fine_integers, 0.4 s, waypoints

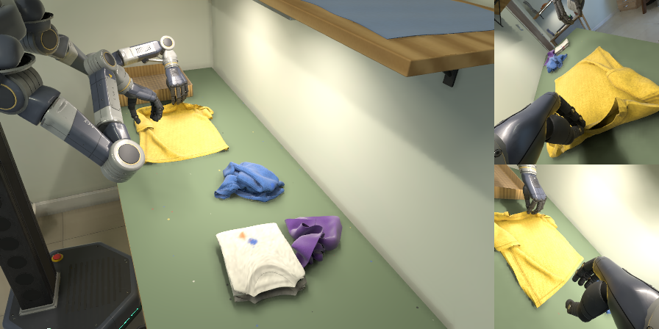R 377 0 964, 0 0 -100, 94 34 0, 36, tips 15 21 124, 21 72 125, 4 72 125, -12 72 122, -27 74 110. L 515 361 845, 1 -7 -100, -14 99 -7, 0, tips 14 -40 125, 24 -47 125, 5 -51 127, -13 -47 122, -27 -49 109. Base. Camera 353 -1200 1563, 25 79 -56, 96 -29 1
37682,41,96423,18009,25701,-23,3554,1484,2147,12402,2117,7190,12525,383,7213,12522,-1244,7243,12175,-2729,7438,10951,51505,36101,84480,-2214,31255,-1161,0,1413,-3967,12486,2371,-4732,12475,483,-5108,12709,-1263,-4739,12181,-2714,-4860,10907,0,0,0

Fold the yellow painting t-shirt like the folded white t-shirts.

37700,18,96419,18011,25701,-19,3571,1477,2131,12403,2114,7185,12527,381,7196,12517,-1242,7249,12172,-2716,7389,10950,51487,36331,84427,-2226,31255,-1144,0,1763,-6495,11441,2001,-3657,11992,481,-4060,12200,-1261,-4785,12175,-2704,-4856,10908,2,2,2
